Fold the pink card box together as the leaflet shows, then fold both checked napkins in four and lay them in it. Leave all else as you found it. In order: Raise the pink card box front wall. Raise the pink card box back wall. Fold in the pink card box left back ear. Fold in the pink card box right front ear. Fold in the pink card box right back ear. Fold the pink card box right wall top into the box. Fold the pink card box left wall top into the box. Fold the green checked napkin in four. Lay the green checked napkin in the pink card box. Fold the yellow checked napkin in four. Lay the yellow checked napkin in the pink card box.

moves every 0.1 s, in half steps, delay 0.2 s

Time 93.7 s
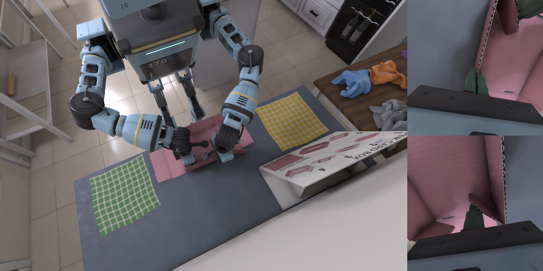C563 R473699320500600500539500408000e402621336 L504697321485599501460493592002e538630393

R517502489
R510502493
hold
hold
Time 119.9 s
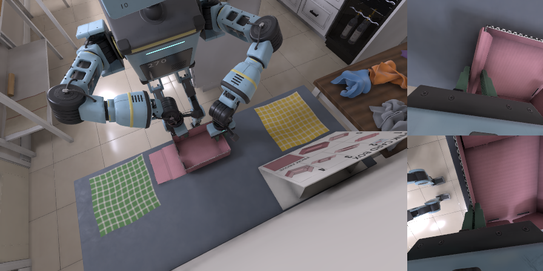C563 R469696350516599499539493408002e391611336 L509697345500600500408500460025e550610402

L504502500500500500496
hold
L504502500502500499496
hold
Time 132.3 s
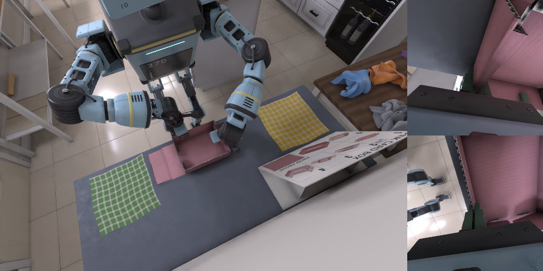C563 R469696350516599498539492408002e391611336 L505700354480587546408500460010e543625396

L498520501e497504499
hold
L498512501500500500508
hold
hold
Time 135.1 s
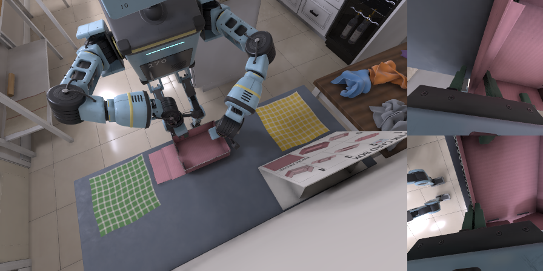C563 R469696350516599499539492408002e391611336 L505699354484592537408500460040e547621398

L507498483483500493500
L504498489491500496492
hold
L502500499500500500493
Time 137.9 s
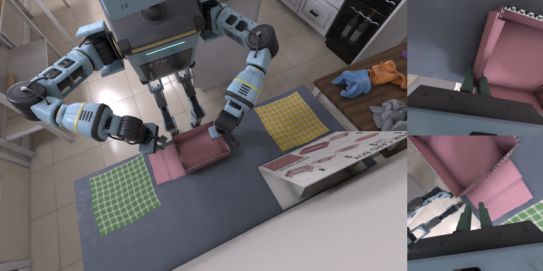C563 R445682330524596515492517402018e359611340 L507698350489597524408500460009e548615399

R465510466515528499500
R468512467514530497500
R471514468514530497500e479512508 L501500502499500503500
R471516470514530497496e484510504 L503500501498500505500
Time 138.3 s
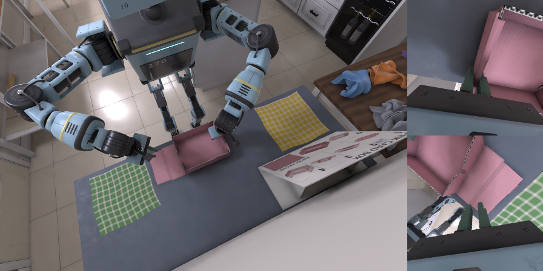C563 R437684322529594520471528409014e352616342 L507698350489597524408500460009e548615399

R475518472514530497500e487510504 L503502501496500506500
R479520475514528497500 L501502502496500506500
R481518476514528497500 L500500500498500505500
R481520480514530497497 L500500500496500506500
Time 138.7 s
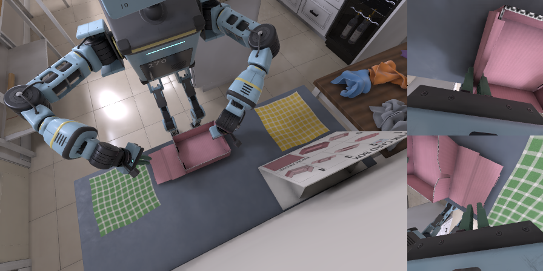C563 R431688316536590523452539421010e348618344 L507698350486597522408496460009e549616401

R485522483514530497505 L500500500496500506500
R490522485514530497500 L501500502496500506500
R492522488514530497500
R494524492514530497495 L502502499
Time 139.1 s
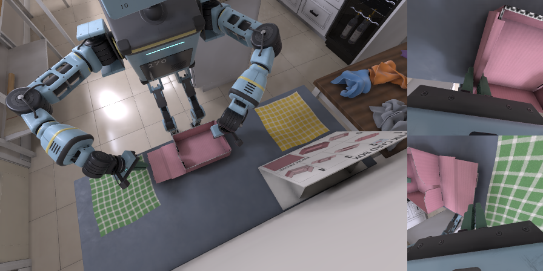C563 R427692311544587524438548439005e346622344 L508698350482596520409492460009e552617402

R498524496514528497500
R504524500514526497500
R510520502509516500500
R516514505503506501500e509498496
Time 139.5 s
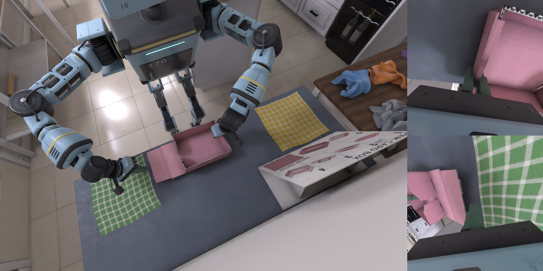C563 R426697309551583523427556460000e344626345 L508698350481596520409490460009e552617403

R520508508e511494495
R522506509e511498495
R523508511e513500494
R523506511
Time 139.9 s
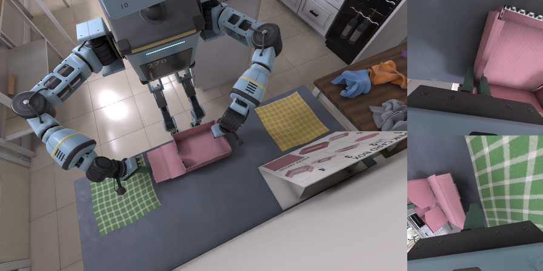C563 R429700310553582523425557468000e346626344 L508698350481596520409490460009e552617403

R514502506
hold
hold
hold
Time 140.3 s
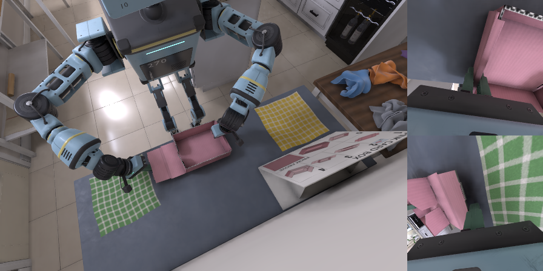C563 R433701312552582523425557468000e348626343 L508698350481596520409490460009e552617403

hold
R507496501 L500502500501500497500
R513490503500498500500 L499502498503500492500
R518474505 L497502499504500491500
R520458508 L495504498503500492500
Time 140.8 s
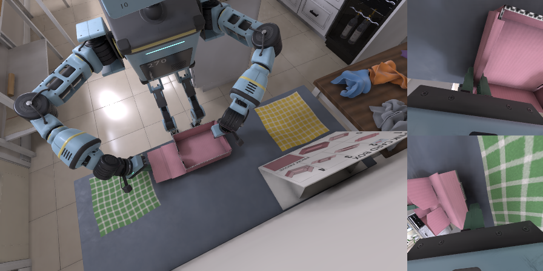C563 R434701312552582523425557468000e348626343 L508698350481596520409491460009e552617402

R526450512 L495504498503502492500
R529448513502500499514e506470499 L495504498503502492500
R528454515503498501512
R527462518505494502518
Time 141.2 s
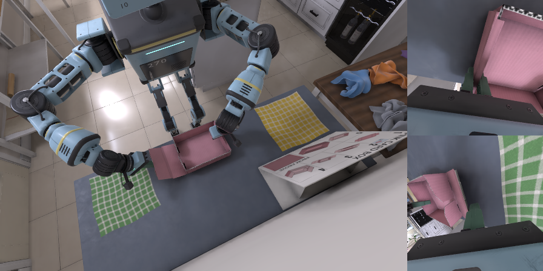C563 R438692314552582523425557467000e349623343 L508698350489597524408499460009e549616400

R524470522511492504500
R522474522513490505527
R525478528514490506500
R527484527513490507500
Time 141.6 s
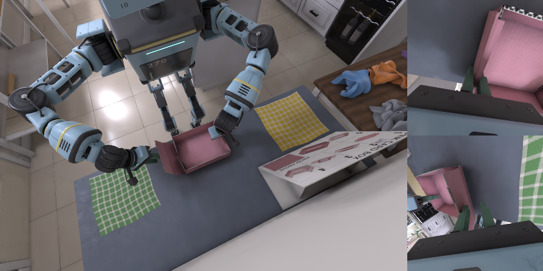C563 R444684318550582530425557467032e353619341 L507698350490597524408500461009e547616399

R515492517508494503500
R505498506
hold
R501500502500498500500
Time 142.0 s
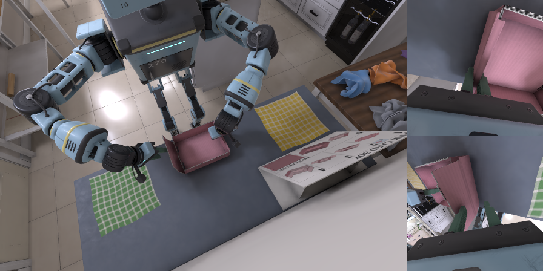C563 R448681323545581538425557467039e358618339 L507698350490597524408500461009e547616399

hold
hold
R516500510505496502512
R533500522512492505518
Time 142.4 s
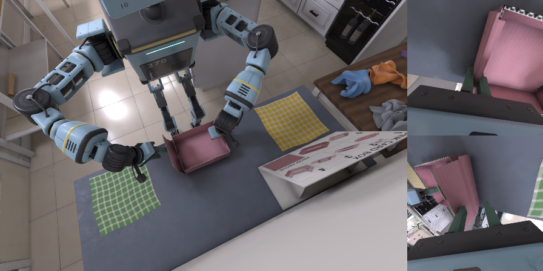C563 R448681323545581539425557467039e359618339 L507698350490597524408500461009e547616399

R540504527514490506500e551502486
R538506526514488506500e552504488
R532512524514488506500e555508488
R530516525514490506500e553514489
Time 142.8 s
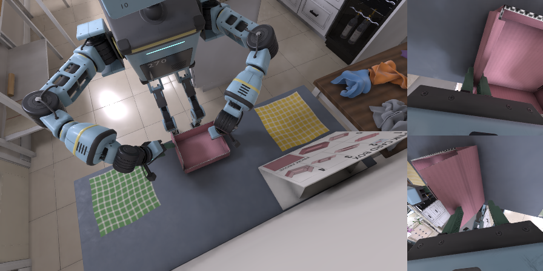C563 R454681327540578548425558467057e366618337 L507698350490597524408500461009e547616399

R525518523513490507500e547518492 L499504498500496500500
R517522521514488506500e539532494
R512522516512490505500e533534495
R506526513509492504500e527532496
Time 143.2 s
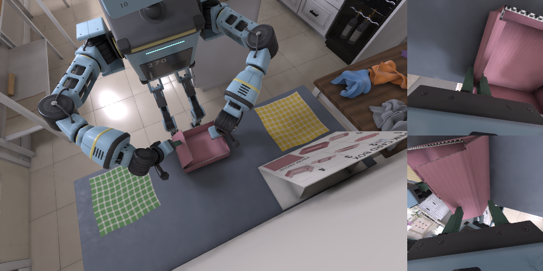C563 R460684331533575557425557467057e377621335 L507698350490597524408500461009e547615399

R504522507506494504500e521522498
R500520504505496502500e517516498
R499514503e508510498
Re504504498
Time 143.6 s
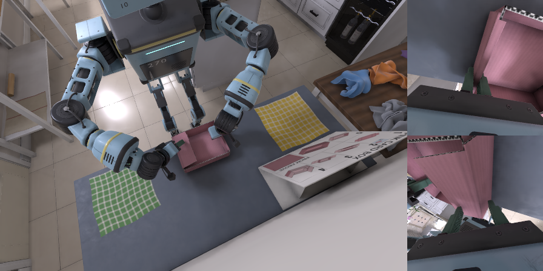C563 R462688334526571565425558467058e382627334 L507698350490597524408501461009e547616399

hold
hold
hold
R502508504495500513496
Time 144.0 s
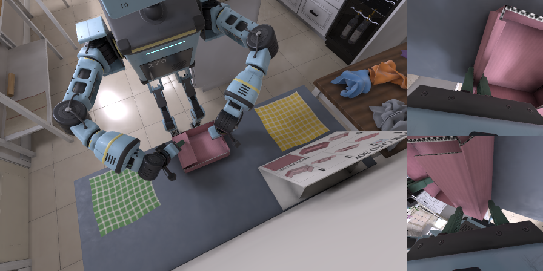C563 R462689334526570566426558467058e383628334 L507698350490597524408500461009e547616399

R504512507489500523488
R501512506487500529500
R500510504487500529490
R500514500487500531490
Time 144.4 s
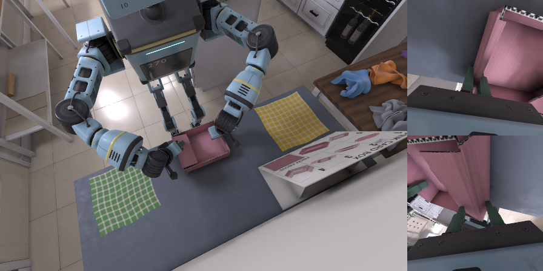C563 R462690335518576562420548465047e386626334 L507698350490597524408501461009e547616399

R501516502485500532493
R497520499486500534500
R497522499486500534497
R495522498487500531500
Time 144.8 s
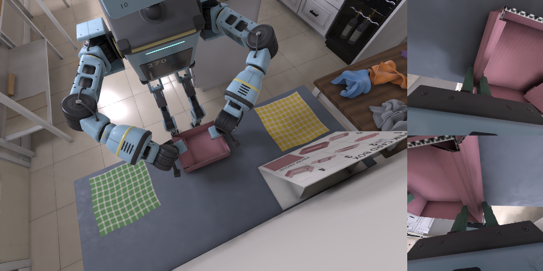C563 R461692335499585553411523461032e394621335 L507698350490597524408501461009e547616399

R494520496487500529500
R491514496487500529500
R491510496488500526482e531504509
R493508495492500515500e515510504
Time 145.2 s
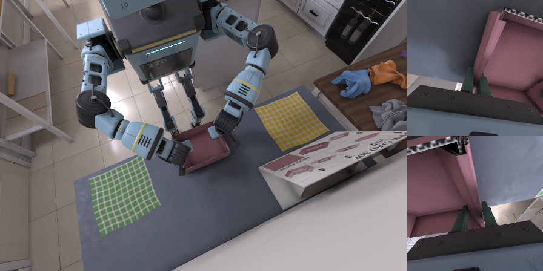C563 R460696334479586545408498460030e405620337 L507698350490597524408500461009e547616399

R492512497496500509490e507510501
R492514497495498507490e508500503
R493514499495498507490
R493512499497498504490
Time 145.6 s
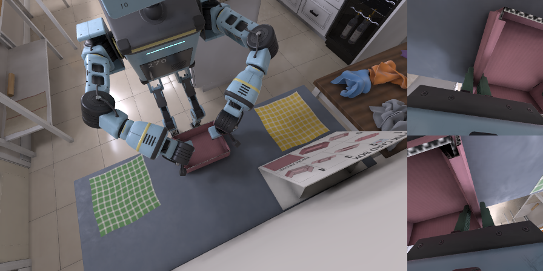C563 R460696334474586544408492461022e408621337 L507698350490597524408500460009e547616399

R493512499498498501490
R496512500499498498491
R496512500498498496491
R496512502500498496493
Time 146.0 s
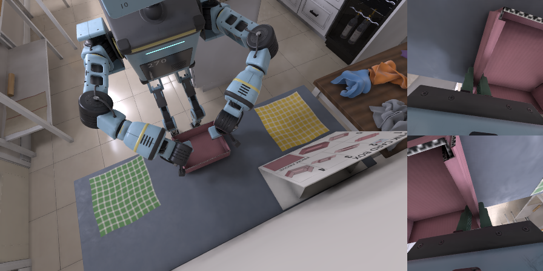C563 R459696334477586545408496461016e406621337 L507698350490597524408500460009e547616399

R499512503501498497494
R502512504501498497495
R502512504
hold
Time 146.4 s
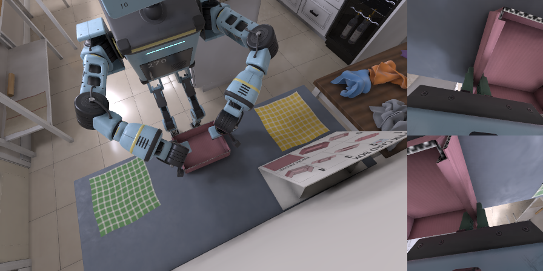C563 R459696333481587546408501461008e403622336 L507698350490597524408500460009e547616399

hold
R502520504503498501508
R502526504505498502500
R502532504510498502500
R502532504509498500508
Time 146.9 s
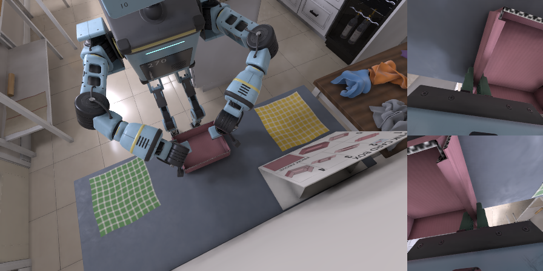C563 R459696333480587546408500461009e404622336 L507698350490597524408500460009e547616399

R502526504510500502500
R501518502508500503500
R501518502
hold
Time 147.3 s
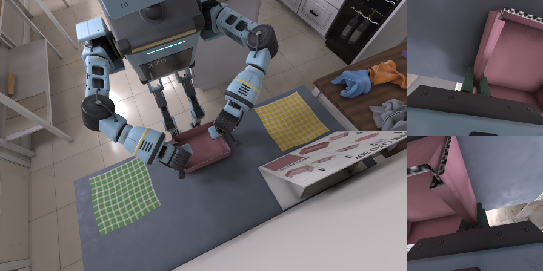C563 R459700334479584550408500460010e406626337 L507698350490597524408500460009e547616399

hold
R502516504513500505500
R502516504518500505500
R502516504518500505500
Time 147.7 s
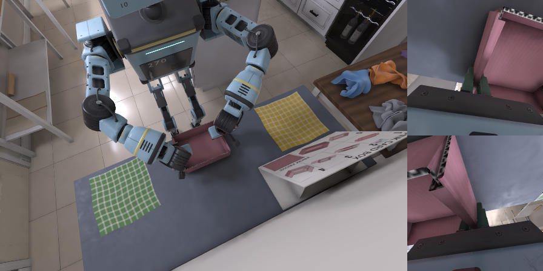C563 R459700333478584550408500460010e406626337 L507698350490597524408500460009e547616399

hold
hold
R500512504505500502514
R500508504496500497516
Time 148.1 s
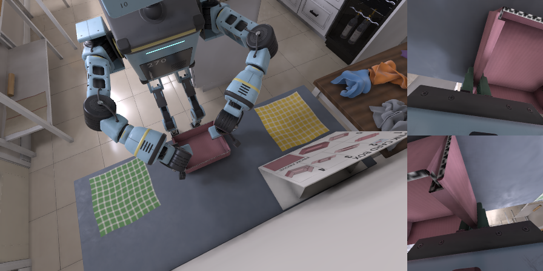C563 R459700333478584550408500460010e407627337 L507698350490597524408500460009e547616399

R499504507496500496500
R499496507494500496514e490480498
R499490503488500495500
R500488500485500492500
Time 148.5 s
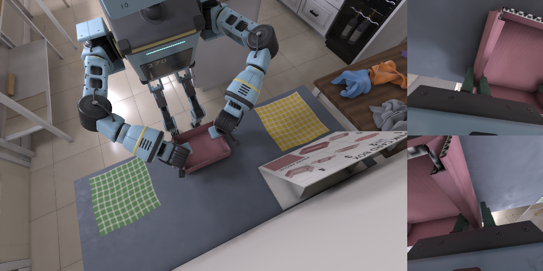C563 R459700334481587545408500460033e404625336 L507698350490597524408500460009e548616399

R500492500
hold
R500500500500500500500
hold
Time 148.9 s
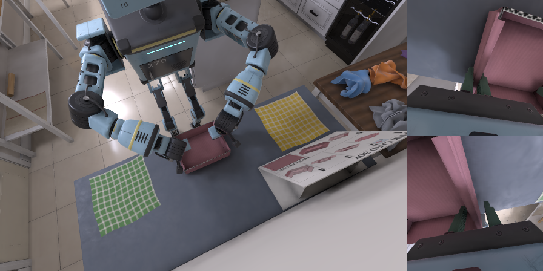C563 R459698334484591538408501460039e400619336 L507698350490597524408500460009e547616399

hold
R501478497 L498498501500500500521
R501452497 L497492499500500500531
R503432496 L497482499
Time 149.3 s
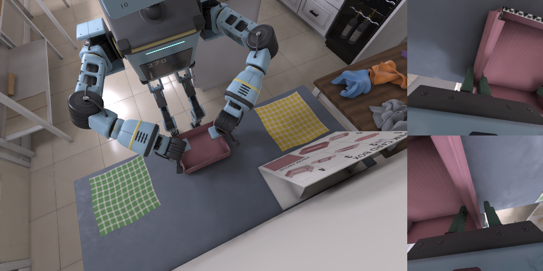C563 R459698334484591538408501460039e400619336 L507698350490597524408500460009e547616399

R503428496497500499500 L497472499
R504442491489502496500e490454507 L500450500
R506464486480500492500 L500432500499500498500
R511474481477500489500 L496440504496500497500
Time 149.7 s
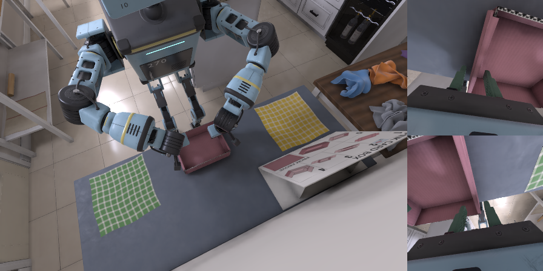C563 R460684333485592535408501460039e398613336 L507693350490597524408500460040e548614400

R516478479477500489500 L489460510494500496500e503462514
R518480473475500490500 L485470514492500497500
R519484471474500488500 L479474517491500496500
R524486468474500488500e497476508 L474476520491500496500
